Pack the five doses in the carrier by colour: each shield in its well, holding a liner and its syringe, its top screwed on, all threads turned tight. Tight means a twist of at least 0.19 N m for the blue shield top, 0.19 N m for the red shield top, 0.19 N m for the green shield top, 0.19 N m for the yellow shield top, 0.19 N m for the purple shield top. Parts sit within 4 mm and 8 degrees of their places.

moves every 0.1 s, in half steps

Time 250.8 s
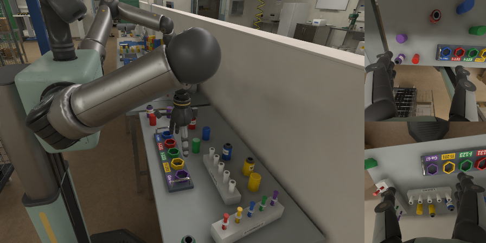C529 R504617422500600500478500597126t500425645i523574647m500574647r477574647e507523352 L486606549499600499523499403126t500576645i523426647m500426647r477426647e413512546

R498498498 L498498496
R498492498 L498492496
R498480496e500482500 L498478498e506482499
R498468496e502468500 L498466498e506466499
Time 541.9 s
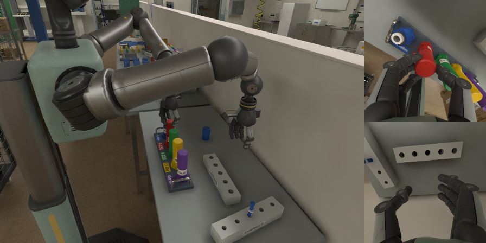C529 R565624435500600500475500597055t500463645i523535646m500535647r477535647e526530375 L488639492500600501564501424037t500528645i523484646m500474646r477491647e447523538

L498494498500608500500e498506504
L498494498500608500500
L498494498500608500500
L498494498500608500500
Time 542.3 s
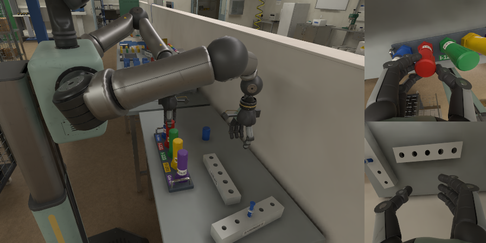C529 R565624436500600500475500597055t500463645i523535646m500535647r477535647e526530375 L488639493500600501490501401037t500528645i523484646m500474646r477491647e447522537

L498494498500600500500
L498494498500586500500
L498494498500564500500
L498498498498544500500t500477492i500513495m500513496r500511495
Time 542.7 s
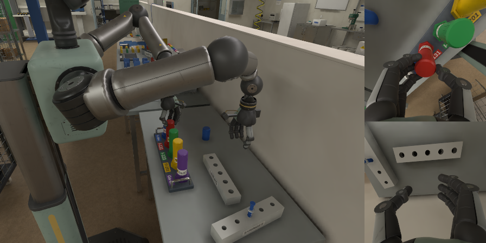C529 R565624435500600500475500597055t500463645i523535646m500535647r477535647e526530375 L488639493500600501433501426037t500528645i523484646m500474646r477491647e447520536

L498496498498524500500t500492498i500504499m500505499r500504499
L500494498t500501500i500499500m500499500r500499500
hold
L500496496500496500500m500499500r500499500
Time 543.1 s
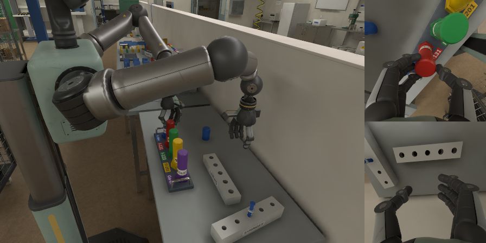C529 R565624435500600500475500597055t500463645i523535646m500535647r477535647e526530375 L488639493500600500425501433041t500530645i523482647m500472646r477490647e447520536

L498496498500484500500t500500499i500500499
L498498498498470500500t500502500i500498500m500497500r500497500
L498498498498446500500t500507500i500491500m500493500r500491499
L498498498500426500500t500510500i500482500m500490500r500485498
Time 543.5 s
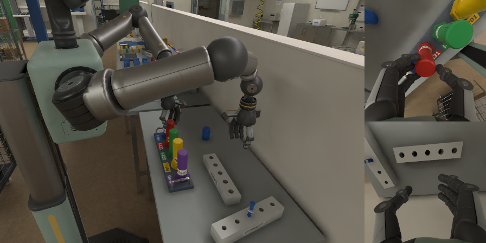C529 R565624435500600500475500597055t500463645i523535646m500535647r477535647e526530375 L488639493500600500443500418046t500532645i523479646m500469646r477485648e447521537

L498498498500410500500i500483500r500482497e502514506
L498498498500398500500t500505500i500491500r500482498
L498500500500394500500t500501500m500499500r500489500
L496500500500394498500t500499500m500501500r500496501e501520510
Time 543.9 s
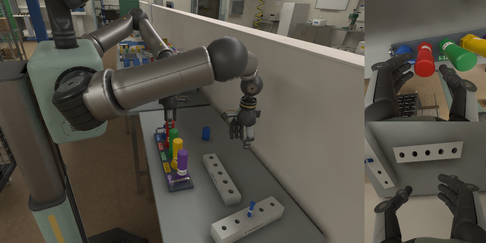C529 R565624435500600500475500597055t500463645i523535646m500535647r477535647e526530375 L488639492500600500512500401060t500540645i523465646m500462646r477465645e447525539

L496500500500394498500t500498500m500502500
L498498498498392500500t500497500m500503500
L498498500498392500500e501518506
L498498500500394500500
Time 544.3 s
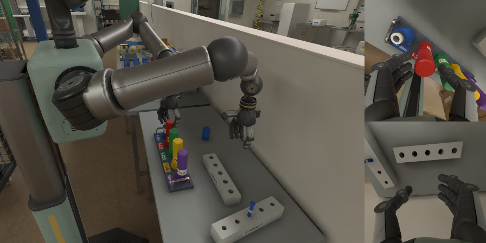C529 R565624435500600500475500597055t500463645i523535646m500535647r477535647e526530376 L488639492500600500579500439056t500537645i523465646m500464646r477465646e446528542

L496500498500394500500
L498498498500396498500
L498498500500394498500e500514504
L498498500500394500500
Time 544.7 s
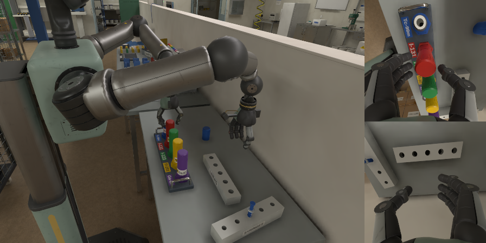C529 R565624435500600500475500597055t500463645i523535646m500535647r477535647e526530375 L488639492500600500599500514055t500537645i523465646m500464646r477465646e446532543

L498500500500394500500
L498500498498394498500e500514504
L498498498498394498500
L498498498500394500500
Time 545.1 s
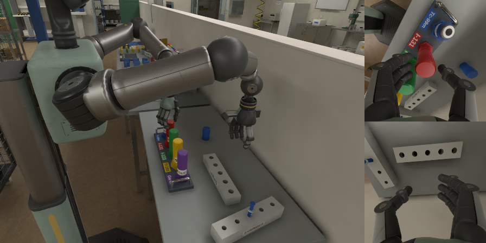C529 R565624435500600500475500597055t500463645i523535646m500535647r477535647e526530375 L488639493500600500560500580055t500537645i523465646m500464646r477465646e445535545

L498500500500394500500
L498498500500394500500t500498500i500502500m500501500r500501500
L498498498498394500500t500495500i500505500m500505500r500505500e502498498
L498498498500392498500e503486494
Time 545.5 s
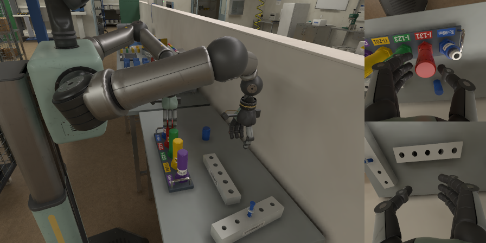C529 R565624435500600500475500597055t500463645i523535646m500535647r477535647e526530375 L488639492500600500484500599052t500535645i523466646m500466646r477466646e446538545

L498498500500394498500t500495500i500505500m500505500r500505500
L498498498498394498500t500495500i500505500m500505500r500505500e500510502
L498498500498394500500t500495500i500505500m500505500r500505500e502498498
L498498500500396500500t500495500i500505500m500505500r500505500e504492496
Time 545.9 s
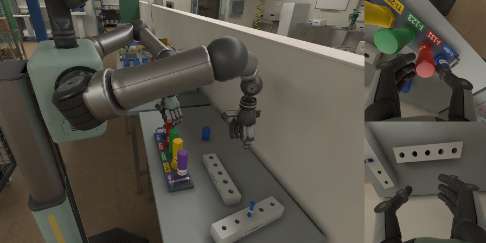C529 R565624435500600500475500597055t500463645i523535646m500535647r477535647e526530376 L488639493500600500419500558041t500530645i523472646m500472646r477472646e445537545

L498500498500402500500t500501500i500505500m500499500r500505500e504496496
L498498498500414498500t500501500i500505500r500505500
L498498498500436498500i500505500r500504500
L498498498500458500500i500505500r500504500
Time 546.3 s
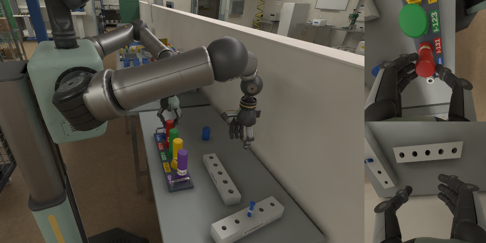C529 R565624435500600500475500597055t500463645i523535646m500535647r477535647e526530376 L488639492500600500400500500043t500531645i523478646m500471647r477478646e445537545

L498500500500478500500i500505500r500504500
L498502500i500505500r500504500
Li500505500r500504500
Li500505500r500504500
